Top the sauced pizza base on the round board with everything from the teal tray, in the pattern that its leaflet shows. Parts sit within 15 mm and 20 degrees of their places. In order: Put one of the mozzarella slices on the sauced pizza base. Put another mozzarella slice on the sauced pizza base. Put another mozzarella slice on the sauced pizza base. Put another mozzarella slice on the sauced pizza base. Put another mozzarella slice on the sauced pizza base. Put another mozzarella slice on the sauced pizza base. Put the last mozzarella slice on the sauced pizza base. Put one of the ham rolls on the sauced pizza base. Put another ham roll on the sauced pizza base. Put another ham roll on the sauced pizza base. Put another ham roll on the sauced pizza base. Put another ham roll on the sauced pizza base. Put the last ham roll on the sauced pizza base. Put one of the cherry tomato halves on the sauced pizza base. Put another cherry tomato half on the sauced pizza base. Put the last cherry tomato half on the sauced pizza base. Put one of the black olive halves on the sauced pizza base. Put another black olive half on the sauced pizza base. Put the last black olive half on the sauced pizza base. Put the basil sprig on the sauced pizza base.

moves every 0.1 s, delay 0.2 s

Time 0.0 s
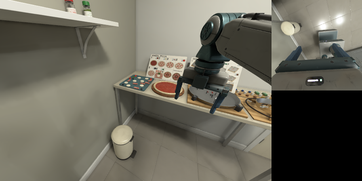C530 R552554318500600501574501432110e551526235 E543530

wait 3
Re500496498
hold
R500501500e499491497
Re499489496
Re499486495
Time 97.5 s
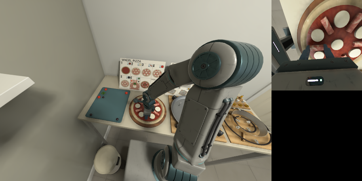C546 R519658335499600500517500599047e546527295 E508546

hold
hold
hold
hold
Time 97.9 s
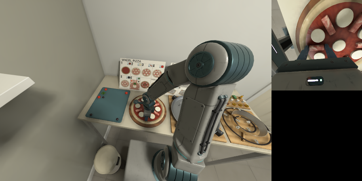C546 R519661335500600500517500599057e546528298 E508546

R498487503500502500500
R494476509500504500500
R484477523501508500500
R474486537500512500486
R469494546500515500500
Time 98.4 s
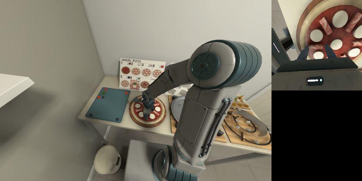C546 R519658336500600500519500598057e546526294 E508546

R468497547500515500500
R468499546500515500500
R468501546500515500500
R469502546501515500500
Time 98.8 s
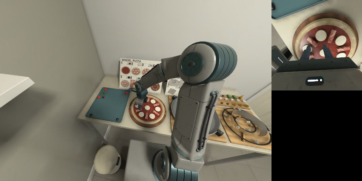C546 R506652353500600500538500592043e542531304 E508546

R469502546501515500500
R469502546500515500500
R468502547500515500500
R468502546501515500500
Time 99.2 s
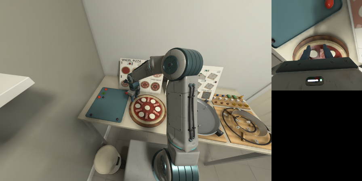C546 R493653372500600500557500582043e535540318 E508546

R469501544501515500500
R474501537501515500500
R481501529501514500500
R490501516501509500500
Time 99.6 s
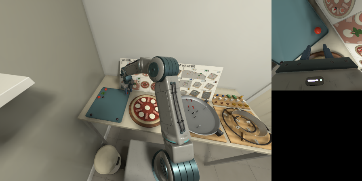C546 R479653391500600499574500567043e525553329 E508546

hold
hold
hold
hold
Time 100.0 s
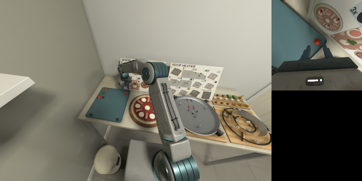C546 R474654399500600500582500557043e520559333 E508546

R500509501500503500500
R500519501500506500500
R499526501500506500500e499513508
R499525500500505500500
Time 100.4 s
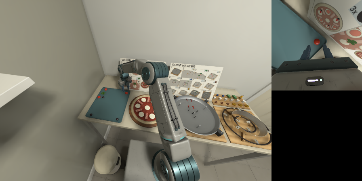C546 R474654399500600500582500557043e520560334 E508546

R500518500
R501511500
R500505500
hold
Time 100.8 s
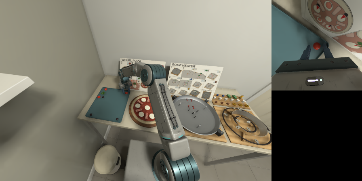C546 R474664399500600500587500550043e519564336 E508546

hold
R500500500500500500481
hold
hold
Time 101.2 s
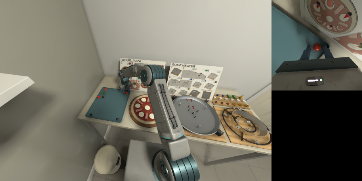C546 R474665399500600500587500550043e519565337 E508546

hold
R501497500
R501486500
R501475498
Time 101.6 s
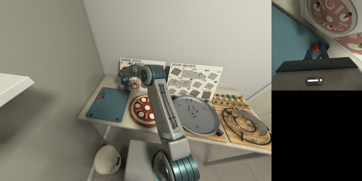C546 R474665399500600500587500550025e519565337 E508546

R503472494
R506478489
R505488492
hold
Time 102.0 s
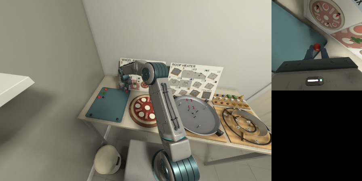C546 R475656398500600500587500550025e520560334 E508546

R500500500
hold
R501499498
R507499488
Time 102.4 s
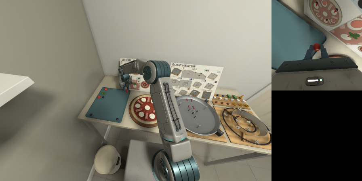C546 R476655396500600500587500550025e521557332 E508546

R513497477
R520494464
R524493456
R527494453
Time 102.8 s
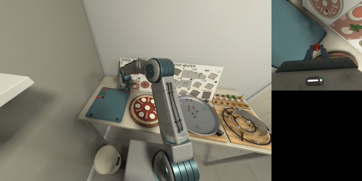C546 R478654391500600500587500550025e523553329 E508546

R527494452
R527494453
R527494453
R527495453
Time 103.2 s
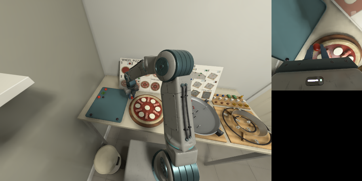C546 R490652370500600500587500550025e530540316 E508546

R526498452
R526502453
R525506456
R519513466
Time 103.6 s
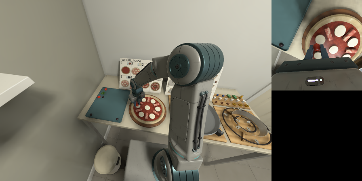C546 R500650354500600501587500550025e535530302 E508546

R512519478
R506519490
R502514497499500500510
R500507499
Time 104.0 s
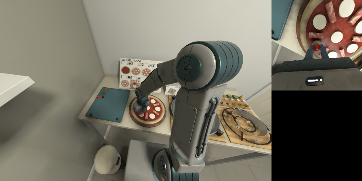C546 R509656339500600500587500550025e537527295 E508546

hold
hold
hold
hold
R498488502501499500500
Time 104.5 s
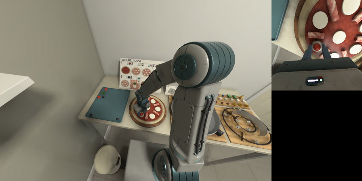C546 R509659338500600500587500550035e536528298 E508546

R493478505501497500500
R479477511501494501500
R465485517501491501508
R457492522502489501500
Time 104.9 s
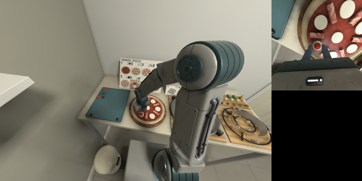C546 R507653340500600501585500552035e537526294 E508546

R455496522502489501500
R456499522502490502500
R456501522502490502500
R456501522502489502500
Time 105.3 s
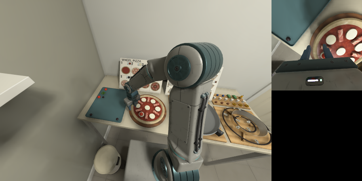C546 R490650348498600503577500564043e533529299 E508546

R455501522502489502500
R456502522502489502500
R456502522501489502500
R456502522501489502500
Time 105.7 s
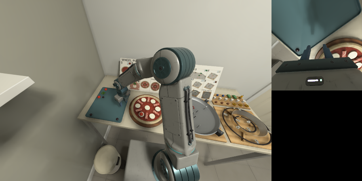C546 R471650357495600504566500575043e526535309 E508546

R456502522502490502500
R456502522502490502500
R456502522502489503500
R456502522501489503500
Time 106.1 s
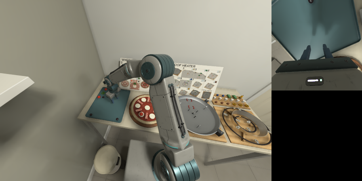C546 R452651366492600505554500584043e518544318 E508546

R457502522501489502500
R456502522501489502500
R456502522501490503500
R456502522501490503500
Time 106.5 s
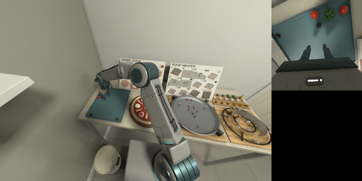C546 R434652375489599505539500592043e508556326 E508546

R457502521502490503500
R463502518502489502500
R472501514501490502500
R485500508501494502500
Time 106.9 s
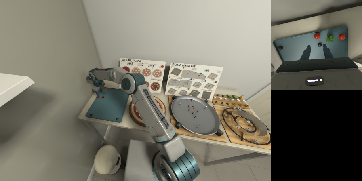C546 R416653383485599504525500597043e496572331 E508546

R495500503
hold
R500499500500500500500
hold
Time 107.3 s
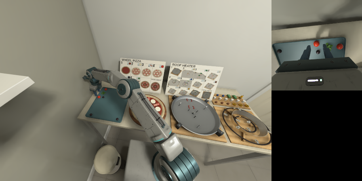C546 R410653386483598503518500598043e490582332 E508546

hold
R500510499
R499520498
R499526498
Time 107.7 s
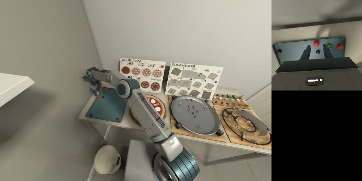C546 R410653386483598503518500598043e490582332 E508546

R499524499
R501518500
R501512500
hold
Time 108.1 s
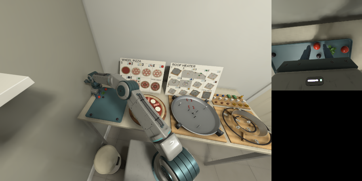C546 R410663385483598503518500598043e489585333 E508546

hold
hold
R500500500500500500482
hold
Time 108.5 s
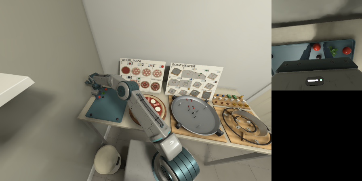C546 R410665385483598503518500598043e489586333 E508546

hold
R500500500500500500497
hold
hold
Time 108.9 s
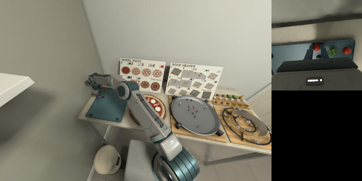C546 R410665385483598503518500598023e489586333 E508546

R500492500
R500479500
R504472499e509485500
R510474497e515480501
R512483498e514482500
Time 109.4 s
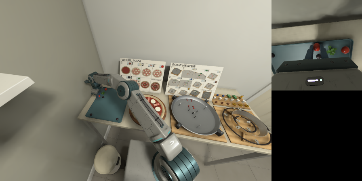C546 R410663385483598503518500598023e489585333 E508546

R507492498
hold
hold
hold
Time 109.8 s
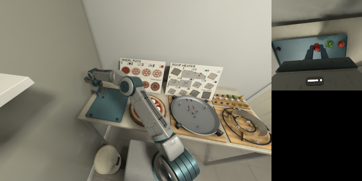C546 R413654385483598503518500598023e494579333 E508546

hold
R513499497500502500500
R528498493500504500500
R542497489500506501500
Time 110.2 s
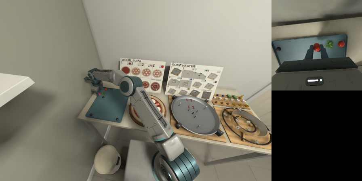C546 R413654384483598503518500598023e494579333 E508546

R549497487500506501500
R552497486500505500500
R553497485500505499500
R552497485499506500500
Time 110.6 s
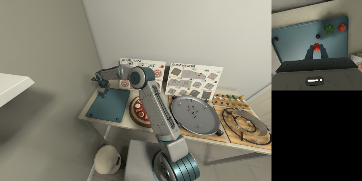C546 R428654381482598505525500597023e507564332 E508546

R552497486499506500500
R552497486499505500500
R552497485500505499500
R552497485500506499500
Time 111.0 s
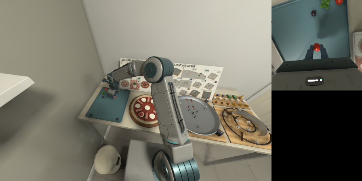C546 R453652374483598506534500594023e521551326 E508546

R552498486499506500500
R552498486499505500500
R552498486500505500500
R552497485500505500500
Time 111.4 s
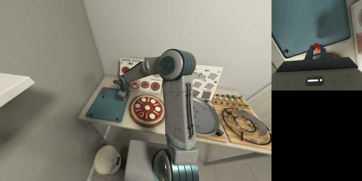C546 R474652369483598507541500591023e533541318 E508546

R552497485499506500500
R552497486499506500500
R552498486500505499500
R552498486500505499500
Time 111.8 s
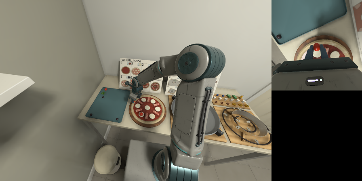C546 R496651363484598509548500588023e544534309 E508546

R552498486500506500500
R552498486500506500500
R552499485500505500500
R552502485499505500500
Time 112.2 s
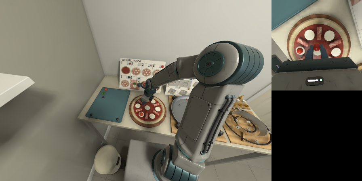C546 R518650358485598511555500583023e552529299 E508546

R550507486499506500500
R538514490500506500500
R525519494500505499500
R512519497
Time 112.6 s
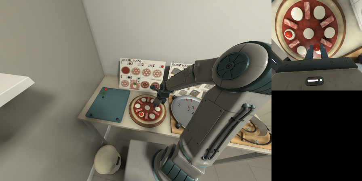C546 R537651353485598511561500579023e559527291 E508546

R504515499500501500512
R500508499500500500500
hold
hold
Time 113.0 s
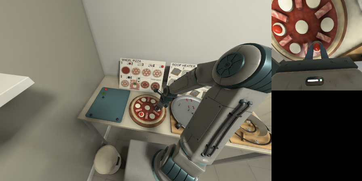C546 R543659351486598512564500577023e563529294 E508546

hold
hold
hold
hold
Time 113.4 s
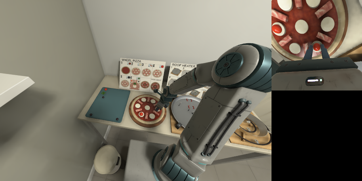C546 R543659351486598511564500577028e563529295 E508546

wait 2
R497487502500501500500
R491476505500502500500
R477477511501504501500
R463486518501505501508
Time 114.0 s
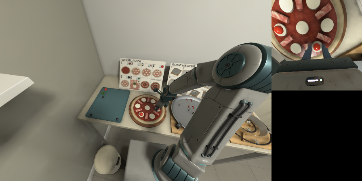C546 R542656351486598512565500576035e562529294 E508546

R455493523501506501500
R453496524501507501500e485505519
R454499523501507501500
R455501523501506501500
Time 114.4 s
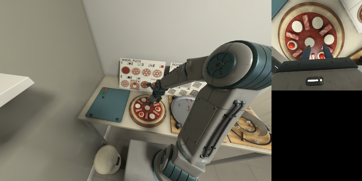C546 R527650359486598514571500571043e556527294 E508546

R453501523502506501500
R453501523502506501500
R454501523502506501500
R455501523502507501500
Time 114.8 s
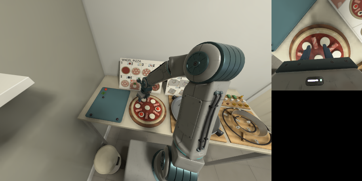C546 R508650368486598517577500564043e548530303 E508546

R454501522502507501500
R454502522502506501500
R454502523502506501500
R454502523502506501500
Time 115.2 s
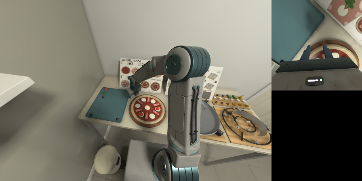C546 R488650377486597520583500556043e536535311 E508546

R454501523502506501500
R454501523502506501500
R455501523502507501500
R454501523502507501500
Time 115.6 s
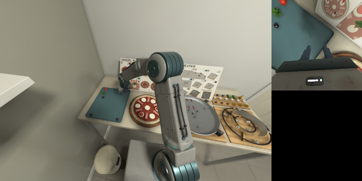C546 R469651386487596523587500549043e523542318 E508546

R454501523502506501500
R454502523502506501500
R454502522502506501500
R454501522502506500500
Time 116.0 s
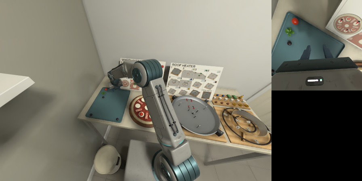C546 R450652396488596526591500541043e510552323 E508546

R454501523502506500500
R456502523503507501500
R461502519503507501500
R470500515502506501500
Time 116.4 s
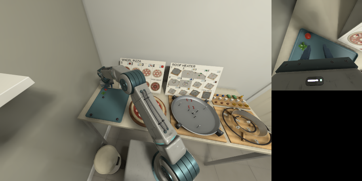C546 R431652405490595529595500532043e496567327 E508546

R483499509
hold
hold
R500499500501500500500
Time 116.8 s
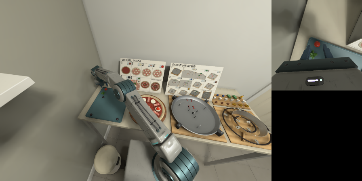C546 R420653410492595531597500526043e486583329 E508546

hold
R500502500
R501510501500503500500
R501519502500506500500
